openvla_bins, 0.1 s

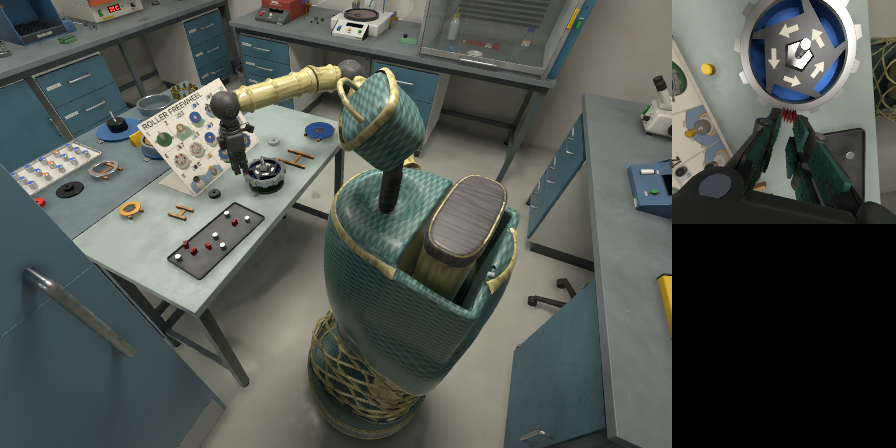R -348 -207 1153, -3 68 74, 52 64 -57, 17. Base. Camera 837, 2 -68 -74

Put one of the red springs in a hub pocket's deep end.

130 125 133 127 129 130 26 128 128 128
